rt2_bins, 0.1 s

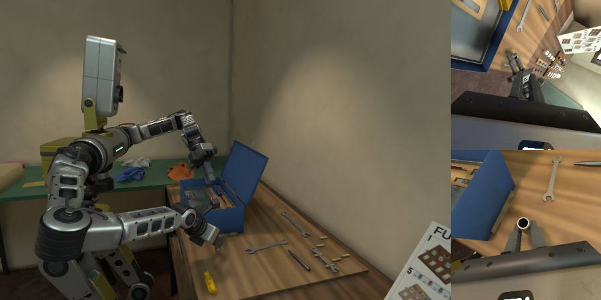R 473 -187 70, 49 53 -69, 71 -70 -4, 20. L 449 -88 246, 33 -61 -72, 44 -58 69, 13. Base. Camera 445 -959 549, 6 97 -22, 100 -6 2

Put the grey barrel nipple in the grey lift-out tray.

0 128 130 136 138 131 134 252 128 128 128 128 128 128 225 128 128 128
